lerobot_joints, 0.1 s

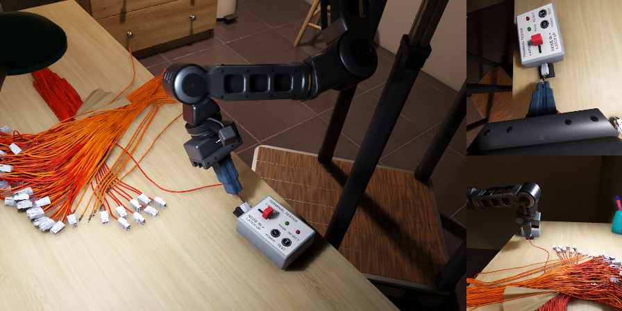R joints -111 54 79 87 -24 -115 76, 413 578 38, -49 23 -84, 59 80 -12, 1. Torso joints 303. Camera 388 1179 697, 4 -72 -69, -98 -15 10
{"j1.pos": -110.5, "j2.pos": 54.4, "j3.pos": 79.1, "j4.pos": 87.4, "j5.pos": -24.3, "j6.pos": -114.9, "j7.pos": 75.5, "grip.pos": 1, "t1.pos": 303.3}

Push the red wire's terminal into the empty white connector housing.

{"j1.pos": -110.5, "j2.pos": 56.4, "j3.pos": 81.8, "j4.pos": 88.3, "j5.pos": -28.0, "j6.pos": -114.7, "j7.pos": 72.1, "grip.pos": 0, "t1.pos": 303.6}
